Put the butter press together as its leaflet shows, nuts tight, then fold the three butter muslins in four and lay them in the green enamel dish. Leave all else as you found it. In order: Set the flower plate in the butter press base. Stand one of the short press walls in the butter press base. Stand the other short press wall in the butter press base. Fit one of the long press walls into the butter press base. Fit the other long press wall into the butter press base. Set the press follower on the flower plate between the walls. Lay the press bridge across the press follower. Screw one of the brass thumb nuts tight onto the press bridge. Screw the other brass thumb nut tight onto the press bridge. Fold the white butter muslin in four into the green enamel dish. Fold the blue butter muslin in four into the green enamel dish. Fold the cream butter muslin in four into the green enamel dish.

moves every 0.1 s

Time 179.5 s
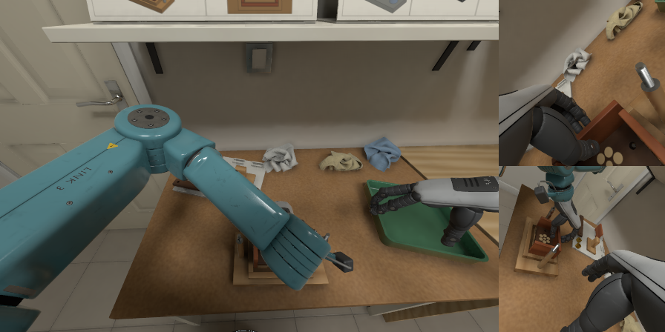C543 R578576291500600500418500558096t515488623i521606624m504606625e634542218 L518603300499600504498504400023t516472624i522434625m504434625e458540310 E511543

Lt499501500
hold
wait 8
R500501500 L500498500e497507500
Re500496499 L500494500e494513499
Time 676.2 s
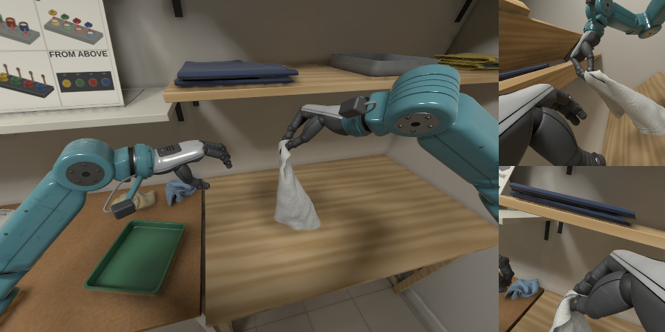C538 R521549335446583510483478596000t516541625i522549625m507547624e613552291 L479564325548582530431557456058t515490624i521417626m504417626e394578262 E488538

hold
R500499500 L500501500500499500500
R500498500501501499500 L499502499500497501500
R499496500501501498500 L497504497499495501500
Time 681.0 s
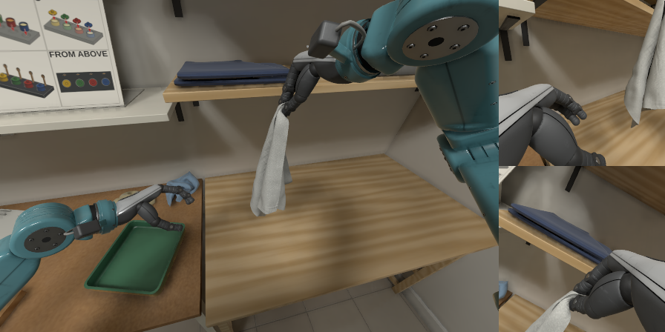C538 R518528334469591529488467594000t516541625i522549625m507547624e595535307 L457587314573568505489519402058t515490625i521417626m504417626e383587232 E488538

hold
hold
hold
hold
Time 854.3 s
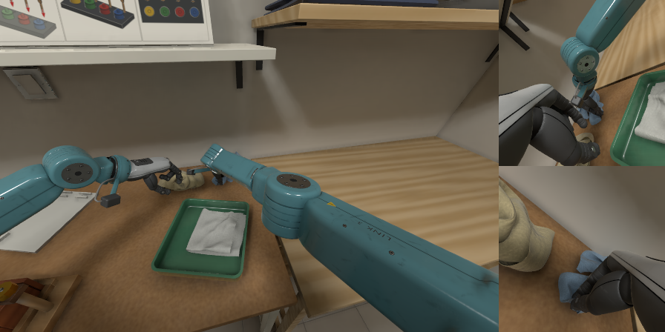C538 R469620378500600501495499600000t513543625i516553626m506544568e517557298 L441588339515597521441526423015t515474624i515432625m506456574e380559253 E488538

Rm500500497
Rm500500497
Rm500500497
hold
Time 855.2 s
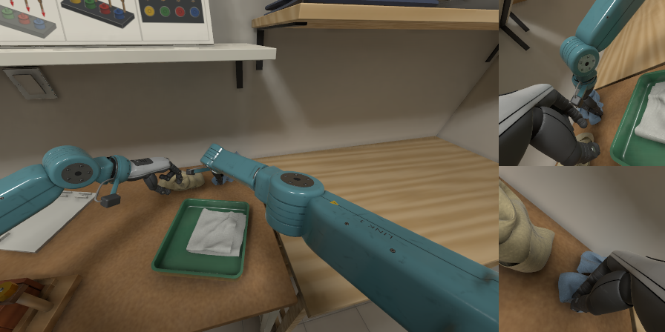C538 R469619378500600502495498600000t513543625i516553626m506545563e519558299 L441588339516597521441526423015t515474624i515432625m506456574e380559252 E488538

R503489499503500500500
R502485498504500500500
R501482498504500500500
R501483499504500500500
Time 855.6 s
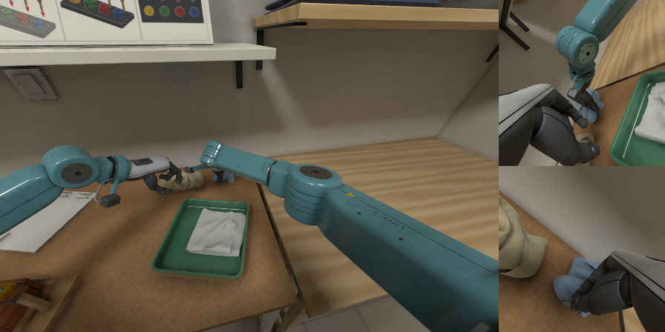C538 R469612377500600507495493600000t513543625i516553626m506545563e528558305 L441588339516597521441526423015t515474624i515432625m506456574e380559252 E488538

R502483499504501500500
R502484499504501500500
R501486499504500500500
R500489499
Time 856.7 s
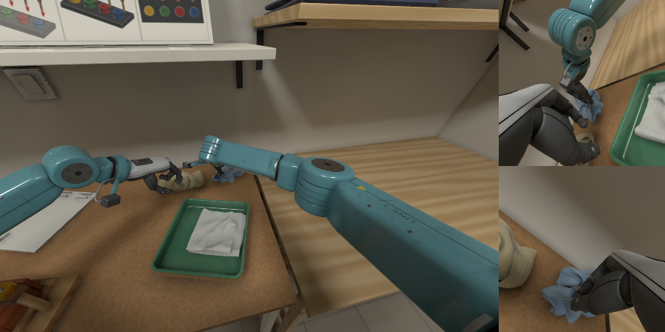C538 R470605377500599514496486599000t513543625i516553626m506545563e534556307 L441588339515597521441526423015t515474624i515432625m506456574e380559252 E488538

R499501501
hold
hold
hold
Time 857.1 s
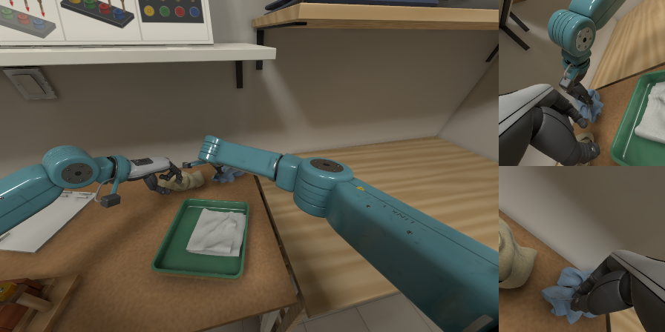C538 R470605377500599514496486599000t513543625i516553626m506545563e533556307 L441588339515597521441526423015t515474624i515432625m506456574e380559252 E488538

R503497500501500500500
R506494500
R508492501502500500500
R509490502502500500500
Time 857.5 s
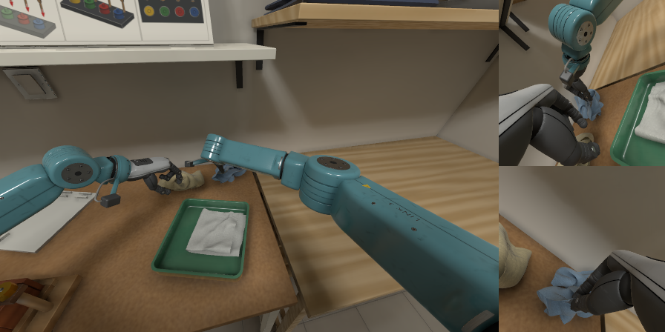C538 R472602378500599516496484599000t513543625i516553626m506545563e537555308 L441588339515597521441526423015t515474624i515432625m506456574e380559252 E488538

R512488502503500500500e517493506
R514486502503500501500
R517484502503500501500
R519482502504500500500
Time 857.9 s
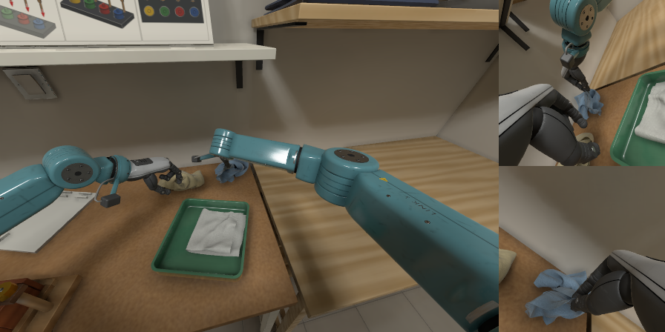C538 R479596379499598521496479598000t513543625i516553626m506545563e545553311 L441588339516597521441526423015t515474624i515432625m506456574e380559252 E488538

R522481502505500500500
R524480502505500500500
R526480503505500500500
R526481503505500500500
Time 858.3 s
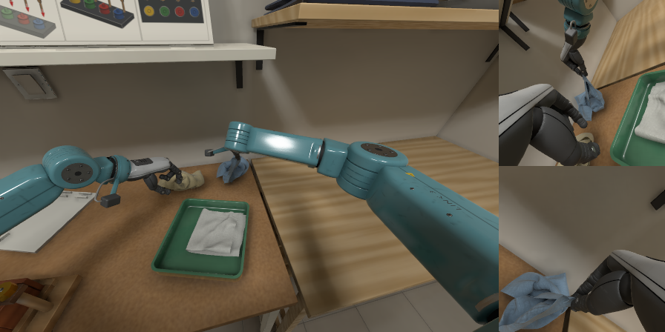C538 R489587380499596528496472596000t512543625i516553626m506545563e557550312 L441588339516597521441526423015t515474624i515432625m506456574e380559252 E488538

R527483502504500500500e529491500
R528484502503499501500
R530485501
R532487501501499500500
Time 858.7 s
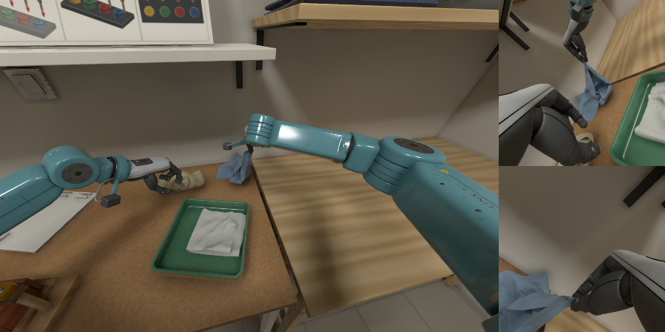C538 R501581381498595532495468595000t512543625i516553626m506545563e570547312 L441588339516597521441526423015t515474624i515432625m506456574e380559252 E488538

R533487500502498500500
R534488500
R534488499501498500500e532493491
R534489498501498500500e532492489
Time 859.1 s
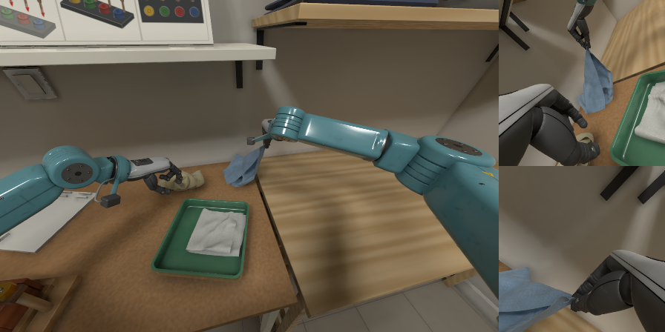C538 R516575380497594534492466594000t512543625i516553626m506545563e584545309 L441588339516597521441526423015t515474624i515432625m506456574e380559252 E488538

R534489496501498500500
R534489495501498500500i507467482
R532489495501498500500
R530489494501499500500
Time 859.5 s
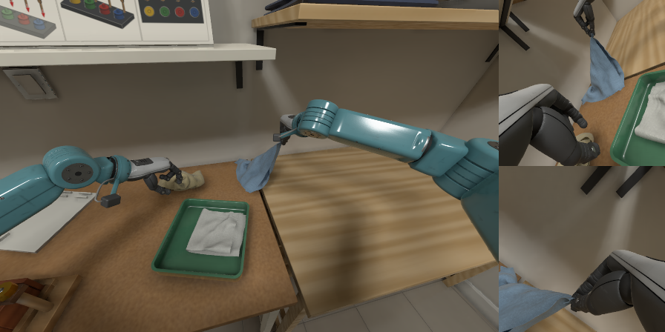C538 R530571378496593536489464593000t512543625i516552626m506545563e597544303 L441588339516597521441526423015t515474624i515432625m506456574e380559252 E488538

R528488493502499500500
R526488491501498500500
R524487490
R522486489499498500500
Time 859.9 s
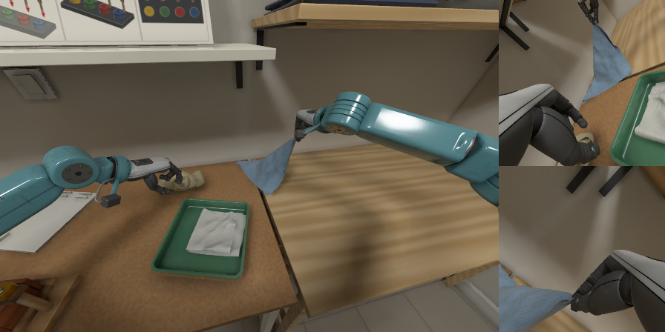C538 R541565375495593537487463592000t512543625i516552626m506545563e607542296 L441588339516597521441526423015t515474624i515432625m506456574e380559252 E488538

R521486487498498500500
R521485485497499499500
R521485483497499499500e518490482
R520485481497498500500
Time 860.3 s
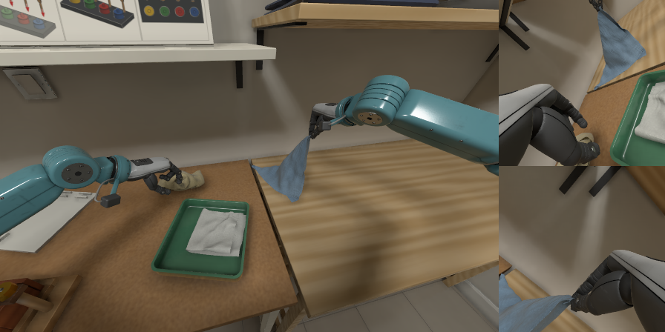C538 R550559368495594533485466593000t512543625i516552626m506545563e614539289 L441588339516597521441526423015t515474624i515432625m506456574e380559252 E488538

R520485479497498500500
R520484477
R519484475498499499500
R518485475497498499500
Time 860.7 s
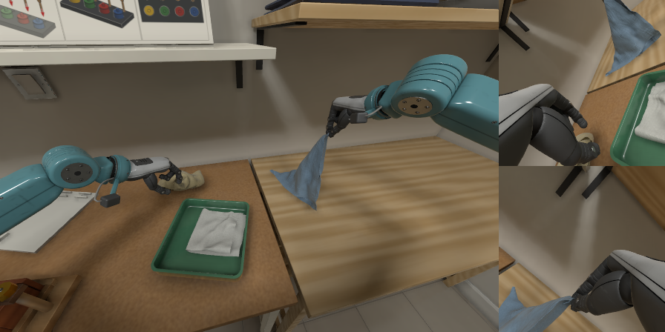C538 R558552357495595530482469593000t512543625i516552626m506545563e621537280 L441588339516597521441526423015t515474624i515432625m506456574e380559252 E488538

R516486476497498500500
R514487477498499500500
R511488479498499500500
R509489481498499500500
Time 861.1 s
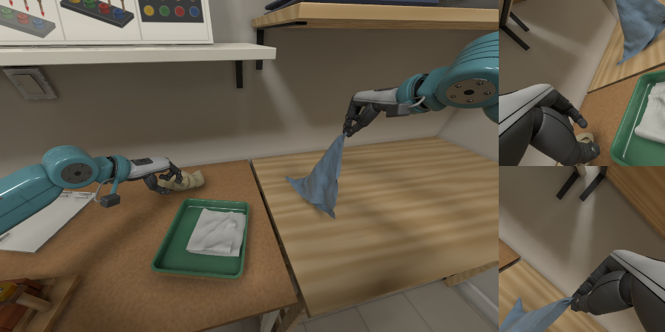C538 R564547348494596527480472594000t512543625i516552626m506545563e626536272 L441588339516597521441526423015t515474624i515432625m506456574e380559252 E488538

R508491484498499499500
R506493486
R505494489499499500500
R504495491
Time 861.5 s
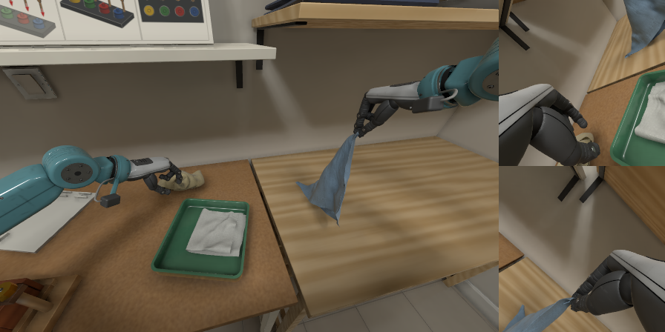C538 R567544342494596526479473594000t512543625i516552626m506545563e628536268 L441588339516597521441526423015t515474624i515432625m506456574e380559252 E488538

hold
hold
hold
hold
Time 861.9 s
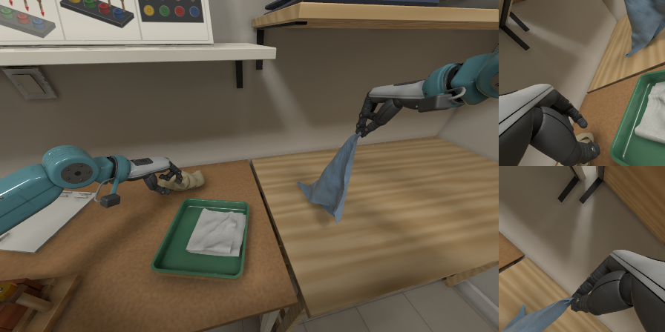C538 R567544341494596526479474594000t512543625i516552626m506545563e628536267 L441588339515597521441526423015t515474624i515432625m506456574e380559252 E488538

hold
R499500500 B500499500
R498500499 B500498500
R497500499 B500497500
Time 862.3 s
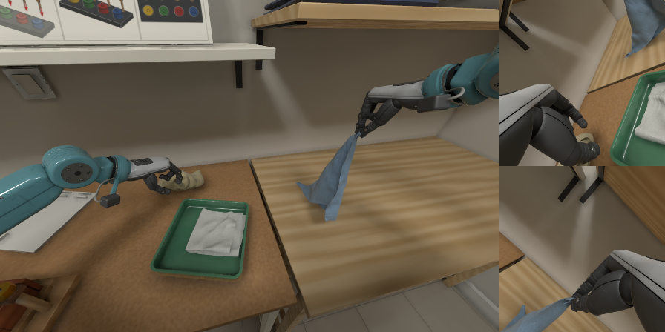C538 R566544341494596526479474594000t512543625i516552626m506545563e628536268 L441588339515597521441526423015t515474624i515432625m506456574e380559252 E488538

R496500499 B500496500
R495500499 B500495500
R494500499 B500494500
R493500499 B500493500
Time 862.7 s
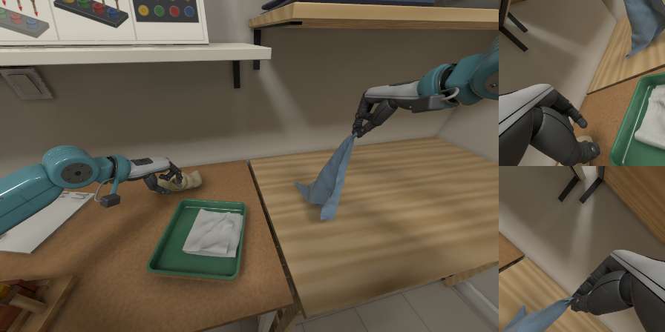C538 R564544341494596526479474594000t512543625i516552626m506545563e627535269 L441588339515597521441526423015t515474624i515432625m506456574e380559252 E488538

R492500498 B500492500
R491500498 B500492500
R490500498 B500491500
R489500498 B500490500
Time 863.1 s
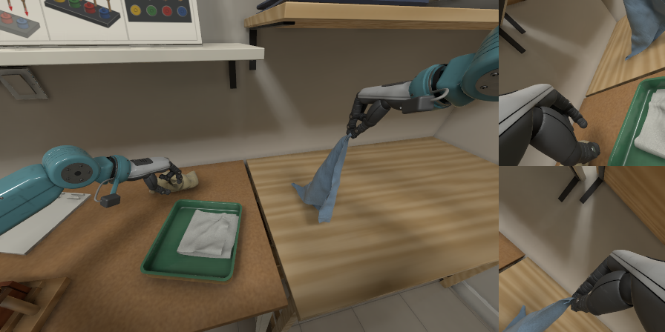C538 R560544340494596526479474594000t512543625i516552626m506545563e626535272 L441588339515597521441526423015t515474624i515432625m506456574e379559252 E488538

R489500498 B500489500
R488500497 B500488500
R487500497 B500487500
R486500497e493494510 B500487500
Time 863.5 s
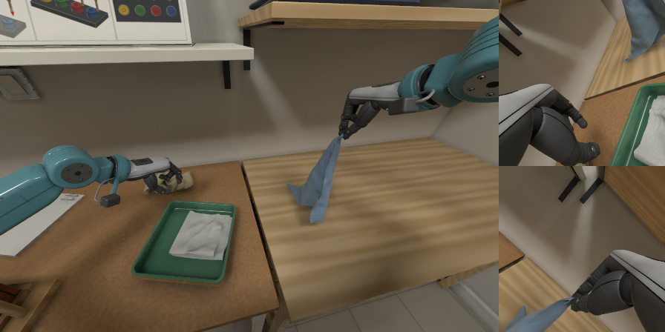C538 R554544339494596526479474594000t512543625i516552626m506545563e623534275 L441588339515597521441526423015t515474624i515432625m506456574e379559252 E488538

R486500497e494494509 B500486500
R485500497e493496510 B500485500
R485500497e492495511 B500485500
R484499497e491496512 B500485500
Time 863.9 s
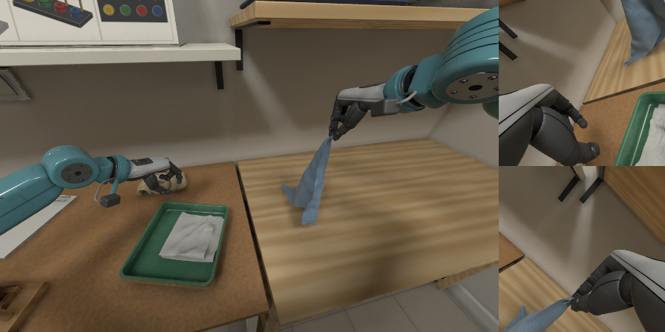C538 R548544337494596526479474594000t512543625i516552626m506545563e620532280 L441588339515597521441526423015t515474624i515432625m506456574e379559252 E488538

R484499496e490495512 B500485500
R484501496 B500484500
R483500497 B500483500
R483500497 B500483500
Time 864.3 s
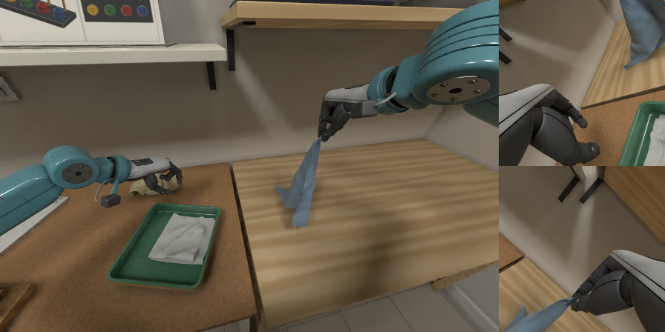C538 R541544336494596526479474594000t512543625i516552626m506545563e616530285 L441588339515597521441526423015t515474624i515432625m506456574e379559252 E488538

R483500496 B500484500
R483500496 B500484500
R482500496 B500483500
R483500496 B500483500
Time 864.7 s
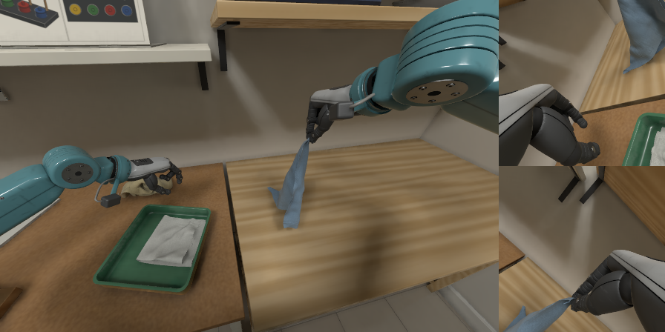C538 R533544334494596526479474594000t512543625i516552626m506545563e610528290 L441588339515597521441526423015t515474624i515432625m506456574e379559252 E488538

R483500496 B500483500
R483500497 B500483500
R483500497 B500484500
R484500497 B500484500
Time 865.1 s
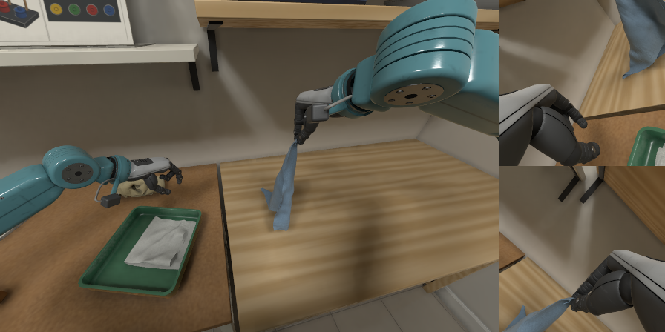C538 R526544333494596526479474594000t512543625i516552626m506545563e604527295 L441588339515597521441526423015t515474624i515432625m506456574e379559252 E488538

R483500496 B500484500
R484500496 B500485500
R485500497e488493507 B500485500
R485500497 B500486500
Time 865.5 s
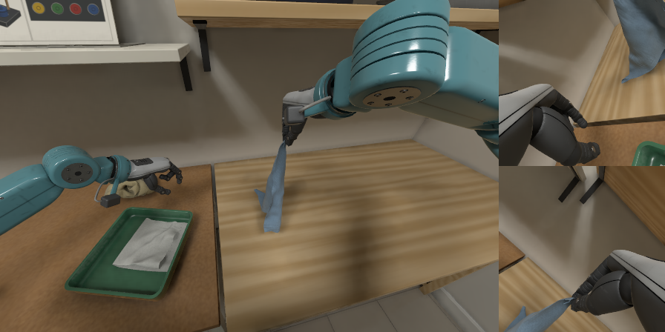C538 R520543331494596526479474594000t512543625i516552626m506545563e598524299 L441588339515597521441526423015t515474624i515432625m506456574e379559252 E488538

R486500497 B500486500
R486499497 B500487500
R487500497 B500487500
R488500497 B500488500
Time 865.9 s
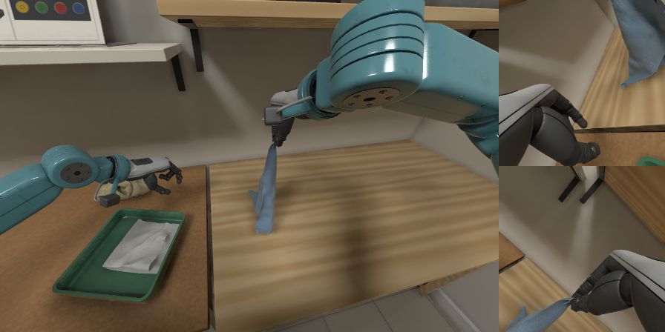C538 R514543330494596526479474594000t512543625i516552626m506545563e593522302 L441588339515597521441526423015t515474624i515432625m506456574e379559252 E488538

R489500498 B500489500
R490500498 B500490500
R490500498 B500491500
R491500498 B500492500
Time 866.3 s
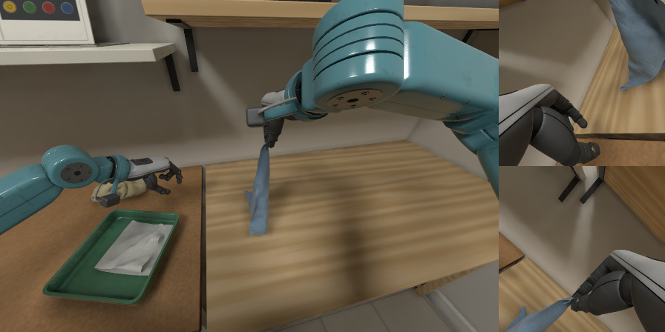C538 R510543329494596526479474594000t512543625i516552626m506545563e588521304 L441588339515597521441526423015t515474624i515432625m506456574e379559252 E488538

R492500498 B500492500
R493500499 B500493500
R495500499 B500494500
R495500499 B500495500
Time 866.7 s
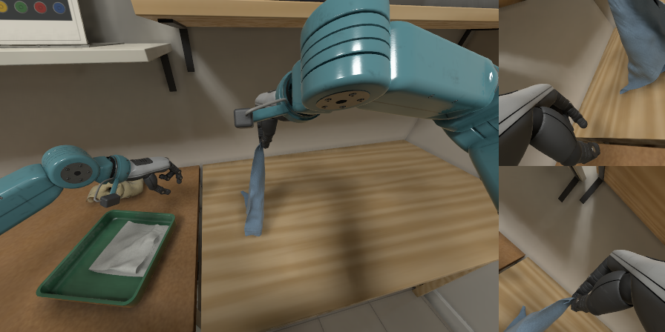C538 R507543328494596526479474594000t512543625i516552626m506545563e585520305 L441588339515597521441526423015t515474624i515432625m506456574e380559252 E488538

R496500499 B500496500
R497500499
B500498500
R498500500
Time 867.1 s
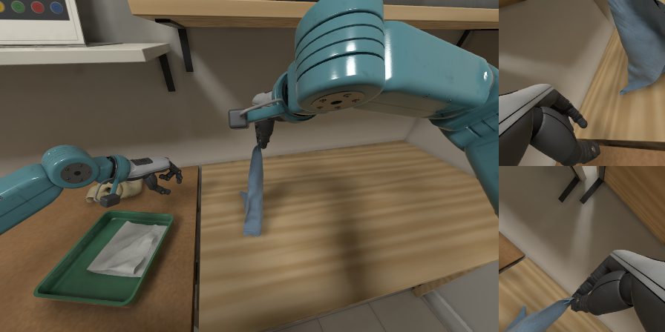C538 R506543328494596526479474594000t512543625i516552626m506545563e584520306 L441588339516597521441526423015t515474624i515432625m506456574e380559252 E488538

hold
R500500500
hold
hold
hold
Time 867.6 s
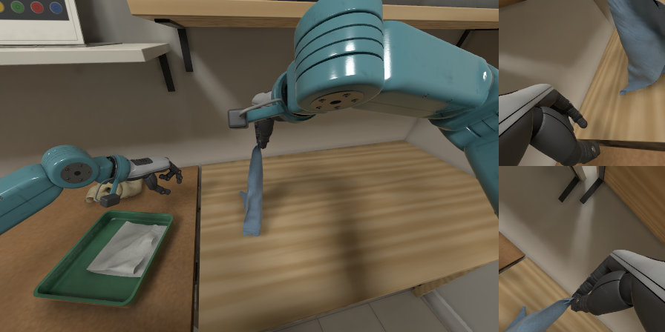C538 R506543328494596526479474594000t512543625i516552626m506545563e584520306 L441588339515597521441526423015t515474624i515432625m506456574e380559252 E488538

hold
R500496499e498503501 L500496500e502501499
R500489499e496503502 L500489499e505499498
R500482498501500500500e495499500 L500481499501500500500e507493497
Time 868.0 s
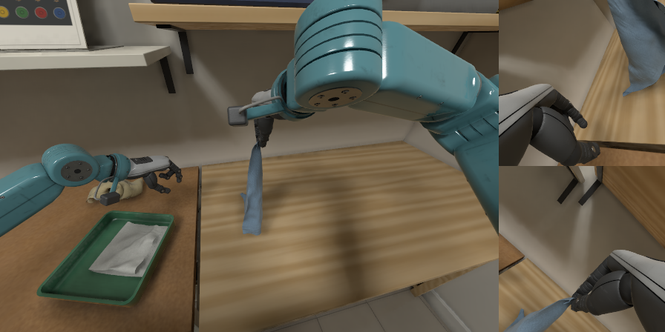C538 R505543329494596526479473594000t512543625i516552626m506545563e583524307 L441587340516597521441526424015t515474624i515432625m506456574e381562253 E488538

R500476498e494494498 L500475499e508488497
R500472499e494491498 L500472500e509485499
R500475500e495490497 L500475500e508484499
R500479501e497490496 L500479500e508484498
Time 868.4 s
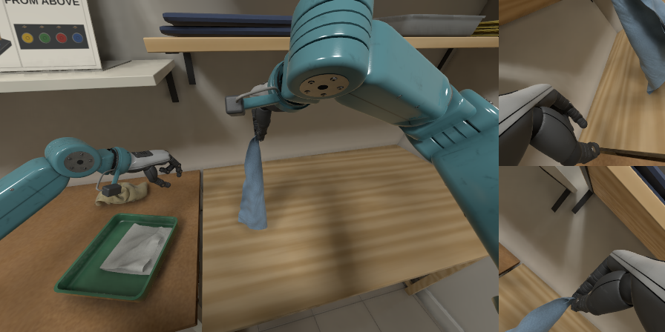C538 R505541333494596526479473594000t512543625i516552626m506545563e580529311 L440585344516596522441527424015t515474624i515432625m506456574e383565257 E488538

R500479501e497488496 L500479500e508483498
R500477500e497487496 L501477500e508482499
R500479500e497488496 L500479500e507483498
R500480501e497489496 L500480500e507483498
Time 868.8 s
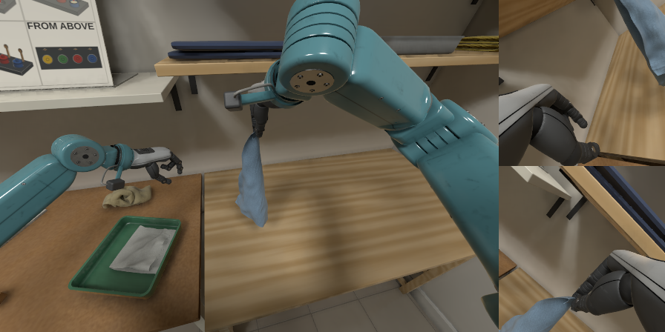C538 R504541337494596526479473594000t512543625i516552626m506545563e577534313 L439585348516596522441527424015t515474624i515432625m506456574e385567260 E488538

R500481501e497489496 L500481501e508484498
R500481500e496489496 L500481501e508484499
R500482501e495492497 L500483500e508485499
R499486501e495496497 L499487500e509488498
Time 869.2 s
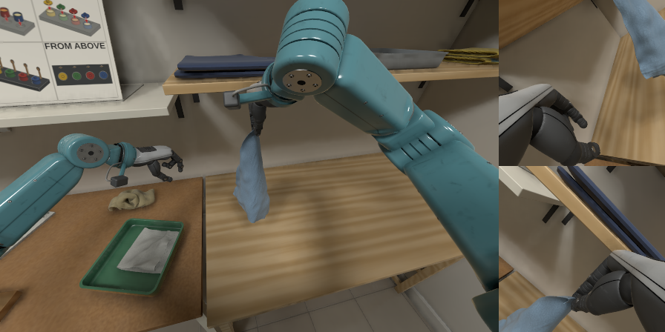C538 R503542341494596526479473594000t512543625i516552626m506545563e575538314 L439587352516596522441527424015t515474624i515432625m506456574e388570262 E488538

R499494501e494502498 L500493501499500500500e508494499
R500499501499500500500e495506500 L500499501e505500500
hold
hold
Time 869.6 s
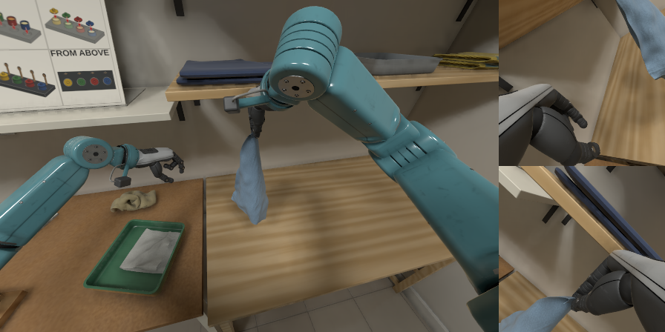C538 R503544342494597525479474594000t512543625i516552626m506545563e573542315 L438589353516597521441526423015t515474624i515432625m506456574e390571263 E488538

R500499499
hold
hold
hold
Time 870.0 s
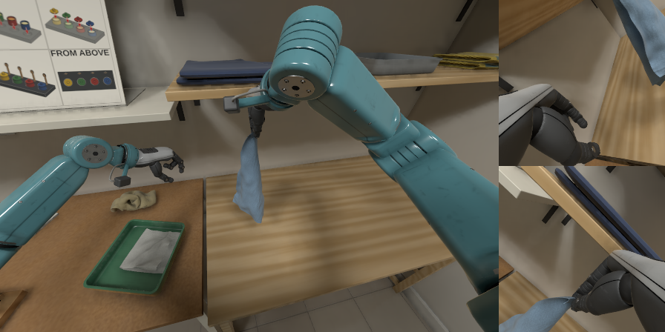C538 R503544342494597526479474594000t512543625i516552626m506545563e573542315 L438589353516597521441526423015t515474624i515432625m506456574e390571263 E488538

hold
hold
hold
hold
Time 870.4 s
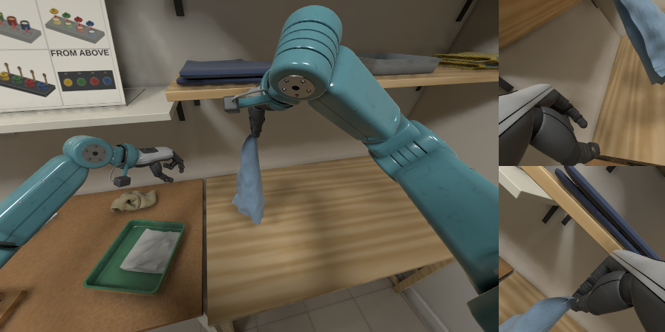C538 R503544342494597526479474594000t512543625i516552626m506545563e573542315 L438588353516597521441526423015t515474624i515432625m506456574e390571263 E488538

hold
hold
hold
hold
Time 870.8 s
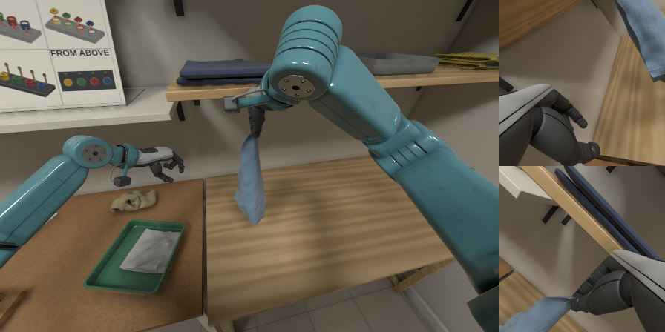C538 R503544342494597526479474594000t512543625i516552626m506545563e573542315 L438588353516597521441526423015t515474624i515432625m506456574e390571263 E488538

hold
hold
hold
hold
